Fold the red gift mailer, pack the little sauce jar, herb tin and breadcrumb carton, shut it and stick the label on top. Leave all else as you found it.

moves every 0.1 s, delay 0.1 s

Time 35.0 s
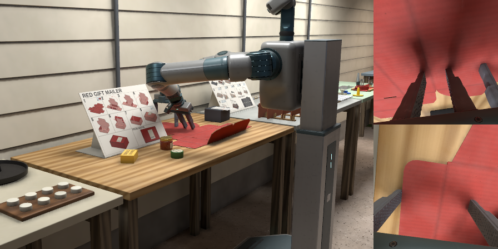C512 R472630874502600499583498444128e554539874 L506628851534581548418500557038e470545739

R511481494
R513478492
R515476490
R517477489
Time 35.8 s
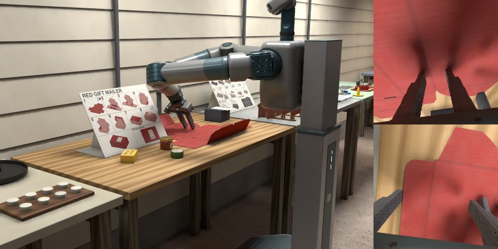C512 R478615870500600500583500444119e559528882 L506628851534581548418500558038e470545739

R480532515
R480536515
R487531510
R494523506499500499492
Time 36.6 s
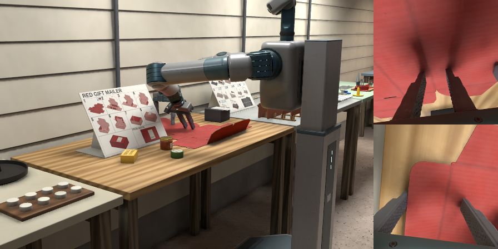C512 R471628875502600498583497444098e552541871 L506628851534581548418500558038e470545739

R510482494501500501500
R514483491500499500478
R515484490500499500500
R516489489499499499477e509485511
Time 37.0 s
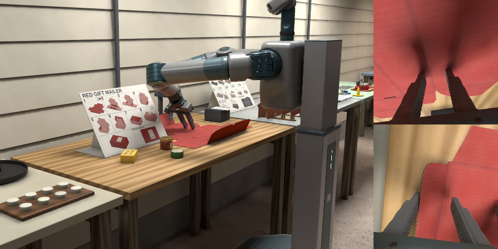C512 R473621874499600501583501444058e555534877 L506628851534581548418500558038e470545739

R515491490499500499500 L501514500e502505508
R514497491499500499490 Le502504508
R505504497
R497513504500500499488
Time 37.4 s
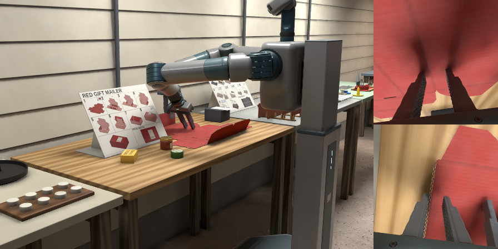C512 R477619871500600500583501444026e559529881 L506628851534581548418500558038e470545739

R494517506
R496518504
R498511502500500500500
R500506501
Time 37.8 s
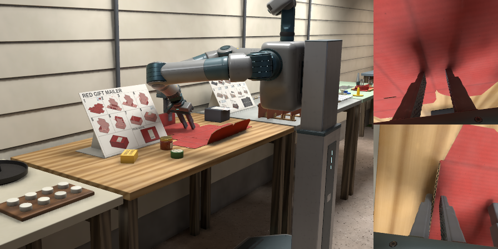C512 R475623872500600500583500444015e557533879 L506628851534581548418500558038e470545740

hold
R501502500500500500485
hold
hold
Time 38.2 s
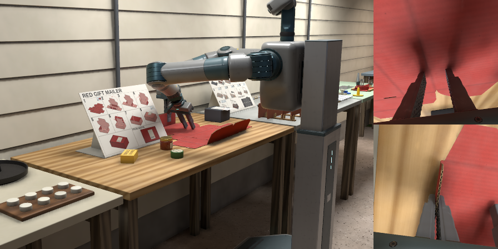C512 R475624872500600500583500444002e557534879 L506628851534581548418500558038e470545740

R501501500
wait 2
L502495489498499501503
L503478476498499501507
L505475452498500502500
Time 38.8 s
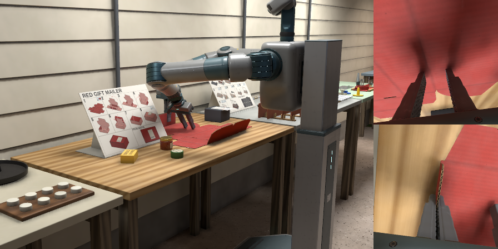C512 R475624872501600500583500444002e557534879 L506628850533581547418500557045e470544739

L507476435499500502504e491474445
L509490421e493481433
L509496416498500501505
L510499414
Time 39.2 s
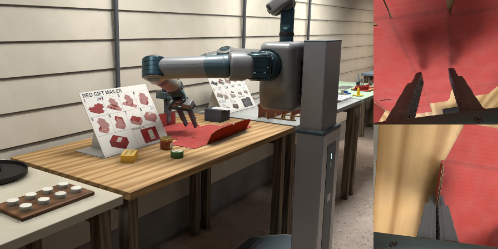C512 R475624872501600500583499444002e557533879 L508622830531583547418499557055e468536724

L510500414497500500505
L510500414
L510501414497500501504e516499420
L510502415e522500419
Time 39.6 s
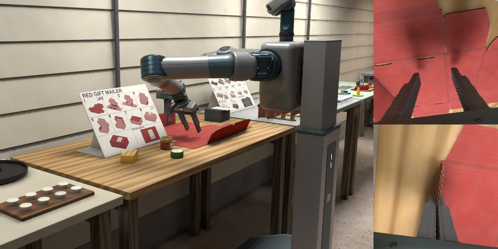C512 R475624872501600500583499444002e557533879 L510621806531583546418500557059e469534698

L509506420e526501424
L507518441
R502499500 L505529464
R502489502501500502500 L503528484
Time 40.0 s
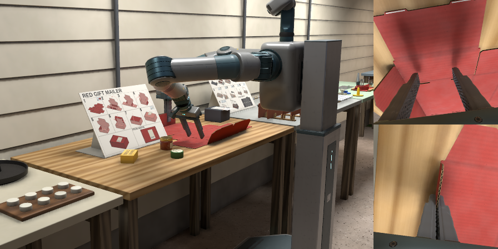C512 R475624872501600500583500444002e557534879 L513624779530584545417499556063e477535673

R504475503
R507454501502501504500
R511437498503501505500 L501509497498500501500
R517426492503500505500
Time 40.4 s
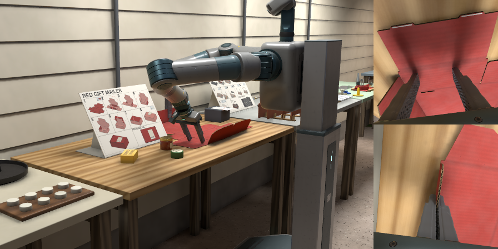C512 R476618872499600501583501444002e559529881 L513628777531584545418500557063e478537670

R524421487503500504500
R532422481502500503500e530442516
R538425476e531443513
R545431471500500501500
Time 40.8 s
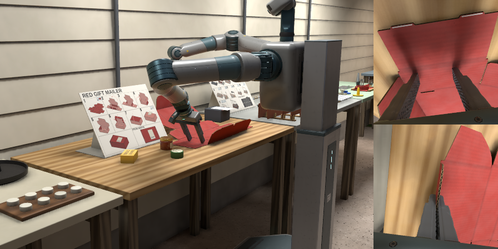C512 R482595868495600504582506443002e567512887 L513628777531584545418500557063e478537670

R551437467499500499500
R557444463498500497500
R561452460497499495500
R563462458496499494500e527470505
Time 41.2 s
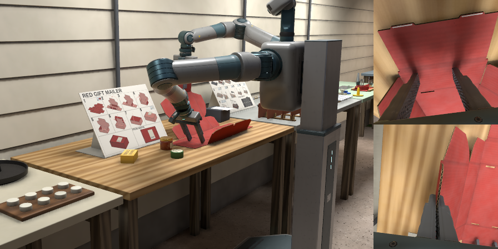C512 R499573856496600503582506443002e577496891 L513628777531584545418500557063e478537670

R564470457495499493500e525475505
R561481459497500496500e523478504
R556491463500500500512e521481504
R540497474e515487503
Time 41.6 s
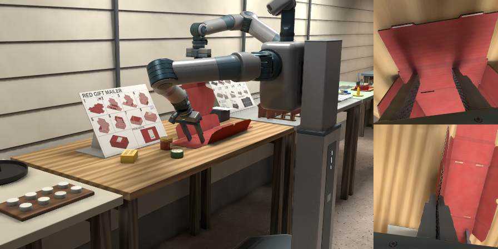C512 R516565845500600500582500443002e586486892 L513628777531584545418500557063e478537670

Re508493501
hold
R502502497
R493510488
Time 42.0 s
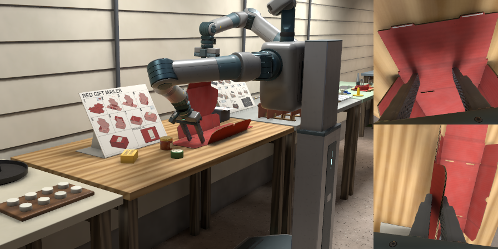C512 R526564838498600502582503443015e590482893 L513628777531584545418500557063e478537670

R483519475
R473529461
R467534452
R465537448
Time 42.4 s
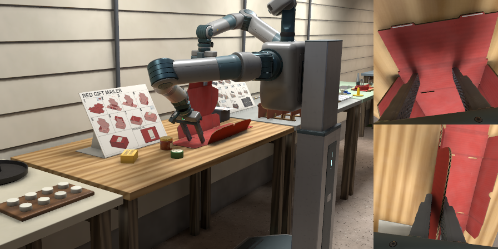C512 R522568833498600502582503443015e583484889 L513628777531584544418500557063e478537670

R467535451e451519462
R477524466
R488512482499500501485
hold
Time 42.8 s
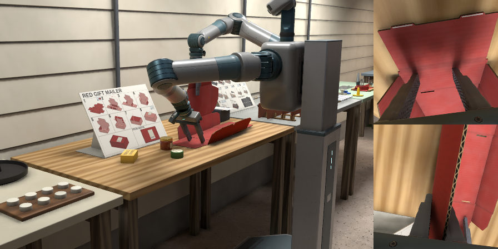C512 R512579818499600502582502443015e568489877 L513628777531584545418500557063e478537670

hold
hold
hold
hold
R514502489503499506500
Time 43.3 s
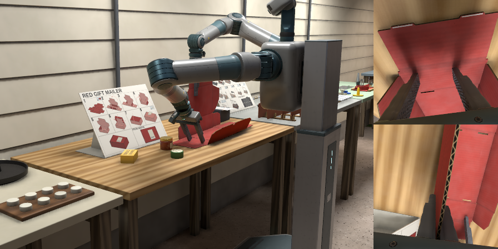C512 R511579817498600502582503443002e567489876 L513628777531584545418500557063e478537670

R528505479508499512500
R541510470512499518500
R546515466513499519500
R545522467513499519500
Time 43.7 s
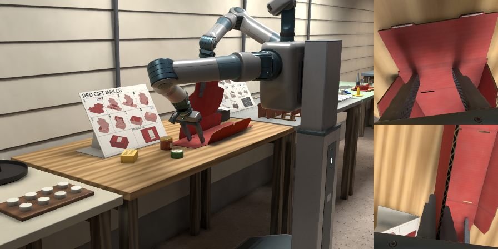C512 R519580812483598512580521444002e569482872 L513628777531584545418500557063e478537670

R542526469512499517500
R536527473511500515500
R527526479509500512500
R517519486505500507500e479505457
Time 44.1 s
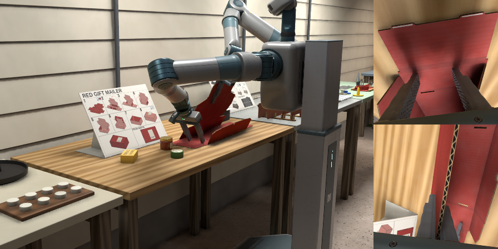C512 R532586803462589526573546450002e563473854 L513628777531584545418500557063e478537671

R506511494501500501500e492501483
R488498507494500491500e515493524
R472485519487500482500e531495562
R461479526483501477500
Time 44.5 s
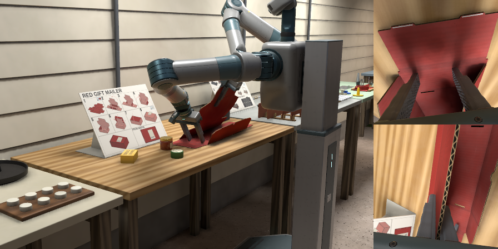C512 R535589801459587529572550452002e560473843 L513628777531584545418500557063e478537671

R458482528484501478500
R460487527485501480500
R462490525487501482500
R459494527486501480500
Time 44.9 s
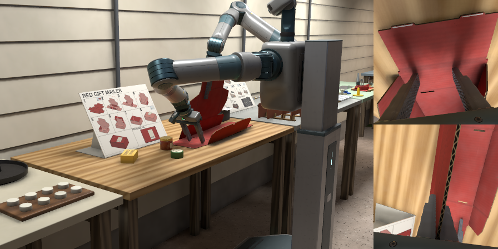C512 R522581810484598511581519445002e569475866 L513628777531584545418500557063e478537670

R455498531484500478500
R460496534485500479530
R473489537488500483500
R485475541491500488540
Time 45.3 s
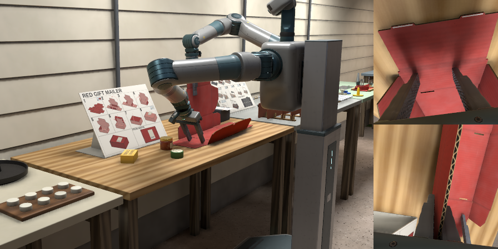C512 R508579819508600495582491444022e566490876 L513628777531584545418500557063e478537670

R492460547493500490518
R499451549495500493530
R508450545498500497500e521484513
R509463546501500502506
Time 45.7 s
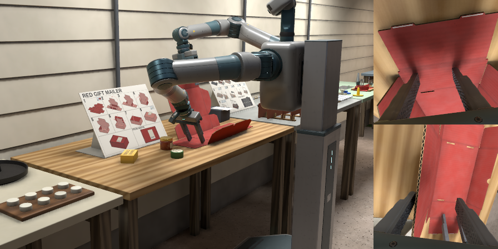C512 R505569832518598488581479445077e568494880 L513628777531584545418500557063e478537670

R503486554503500504500
R492507556504500505506
R481520547504500505500
R479509531504500505500 L500499496499502502494
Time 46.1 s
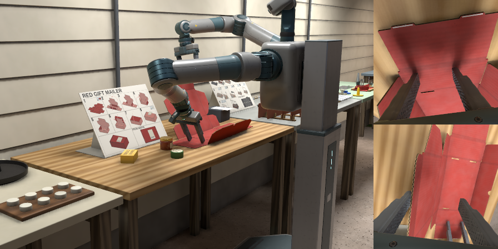C512 R506561848515598489581481445089e575491886 L513628777531584545418500557063e478537670

R483483518504500505500 L497481494501506504500
R495466516504500505500 L493466490504513507476
R512467525505500506500e523480509 L489455487509522511500
R527482537505500506500e537485522 L487457483512529514482
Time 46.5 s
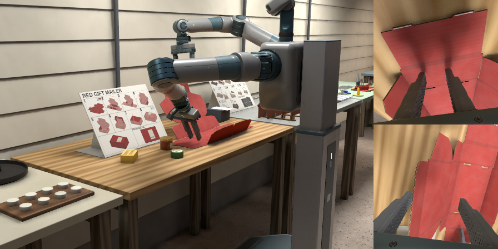C512 R500559857509599494582489444089e575491887 L511622775531584544422495563038e479536668

R537498547504500506500 L484463482513533515500
R540509550503500505500 L482467482514534516481
R541514551503500505500 L481469481514535516500
R535512541503500504500 L485474483512529513500
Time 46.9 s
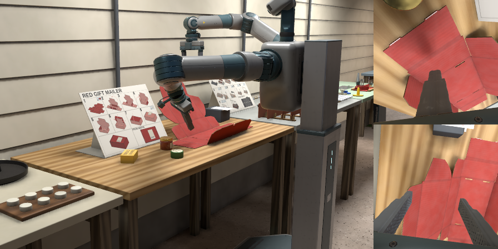C512 R511557872503600498583497444089e589488895 L506610769532583545451474583000e485532658

R524507526 L491482489508519509500
hold
hold
L500500500500501500500
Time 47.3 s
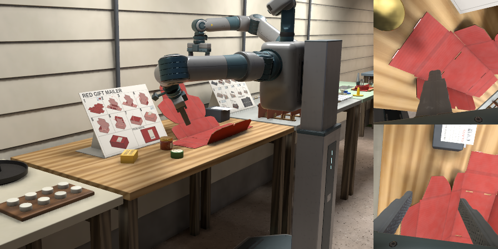C512 R518560880499600500583501444089e600490903 L503605766534582546472462588000e489532652

hold
hold
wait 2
L502500500
R502500499 L503500501
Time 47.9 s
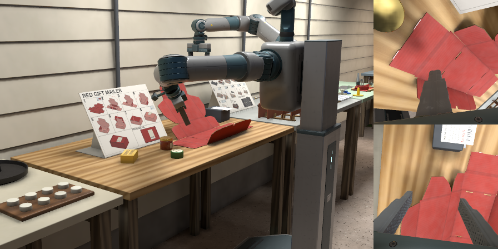C512 R518560880500600500583500444089e600490903 L502605766534582545473462589000e489532652

L504500501
hold
R502499500
hold
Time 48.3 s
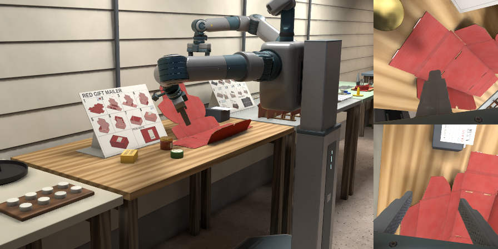C512 R518560880500600500583500444089e600490903 L503605766534582545473462589000e489532652

hold
L512499518497507505521e480489530
Re498499498 L523500535494515510540e462480562
L532500550492521515530e452473594
L536501555491523516521e454471607
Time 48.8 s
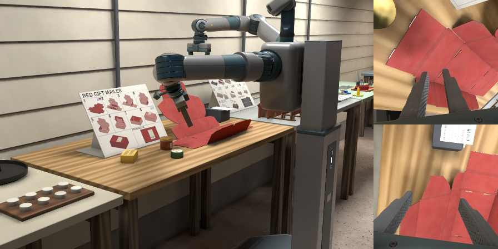C512 R518560879500600501583500444089e600490903 L506605770533585542480463591040e484529659

L537501556491524517500e462471617
L537500555491524517521e473472624
L537500555491524517500e484472626
L537500555491524517520e497474628
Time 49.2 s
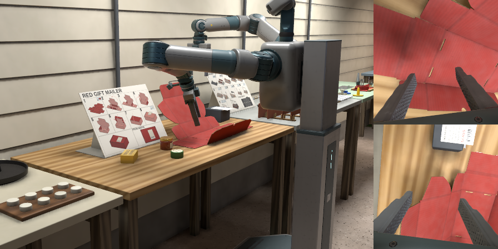C512 R518560880500600500583500444089e600489903 L516606787526594524510473596083e471520694

L537501556492524516500e510475626
L537502556492523516517
L535508553492522515500
L532516547493520514500
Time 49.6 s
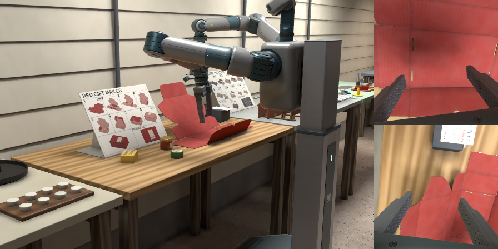C512 R518560880500600500583500444089e600489903 L526606803515598510536485592116e471511735

L523530533495515510500
L514543519497509506500e517524550
L506552507
L502553501
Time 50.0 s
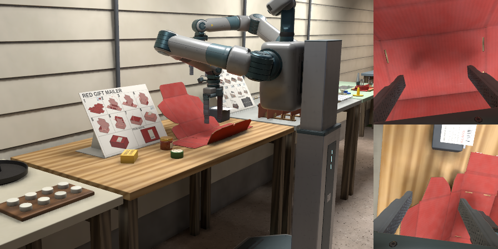C512 R518560881500600500583500444089e600489903 L536614818501600500556500583120e480513763

L500545499
L500532499
L501518499
L502508498
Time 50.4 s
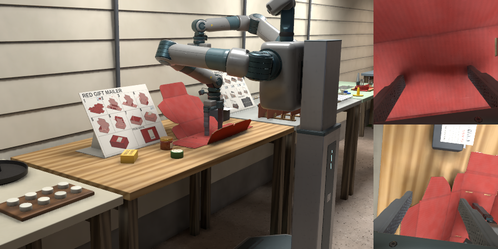C512 R518560880500600500583500444089e600489903 L536629819500600499557500582120e481523768

L508507494500500500503
L515507489500500500503
L523508483
L528508478
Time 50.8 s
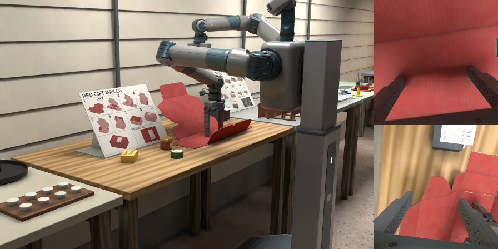C512 R518560880500600500583500444089e600489903 L536629819499600500557500582122e481524768

L531508475e505508510
L531508475
L523508481
L515505487
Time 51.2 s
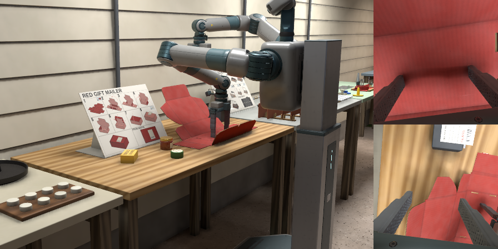C512 R518560880500600500583500444089e600489903 L545629813499600501557500582122e482524771

L509490491
L506472494
L502454497
L501443499
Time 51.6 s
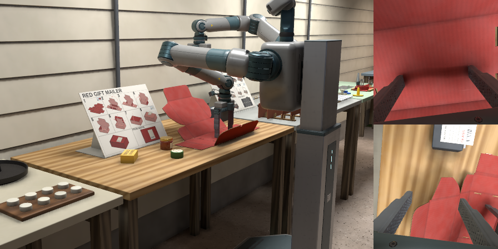C512 R518560880500600500583500444089e600489903 L548628810500600500557500582123e483523772

L501442498e501454485
L501445498
L500460499
L501477499
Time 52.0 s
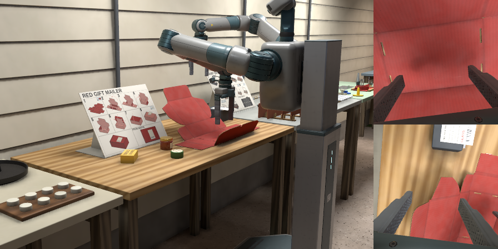C512 R518560880500600500583500444089e600489903 L548610810500600500557500582123e484509768

hold
hold
L500499499
hold
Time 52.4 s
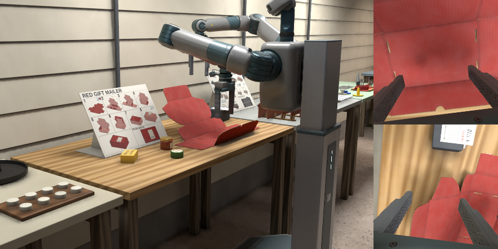C512 R518560880500600500583500444089e600489903 L549604810500600500557500582123e484504766

hold
hold
L499500498
hold
L499500498
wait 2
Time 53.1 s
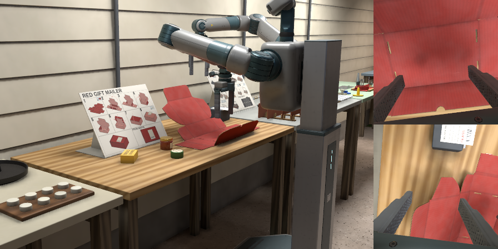C512 R518560880500600500583500444089e600489903 L548604810500600500557500582123e484504766

hold
B493500500
B480500500
B465500501
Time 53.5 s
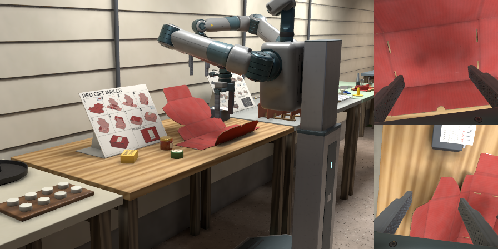C512 R518560880500600500583500444089e601489902 L548604810500600500557500582123e484505765

B452500501
L504497496 B443499501
B438499501
B438499501
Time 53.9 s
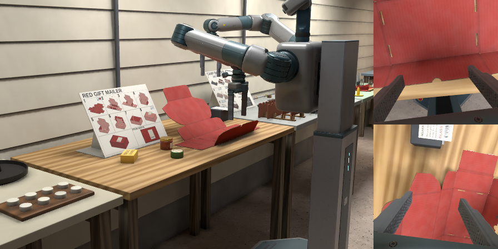C512 R537560867500600500583500444089e616489892 L567604797500600500557500582123e499504755

B443500501
B452500501
B464500500
B479500500
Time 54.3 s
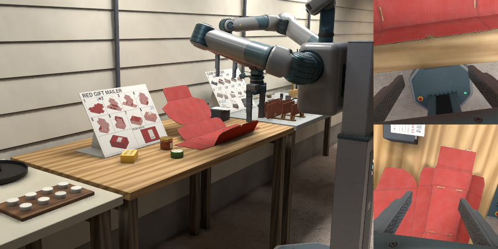C512 R555560854500600501583501444089e635489878 L585604784500600500557500582123e519505741

hold
hold
hold
hold
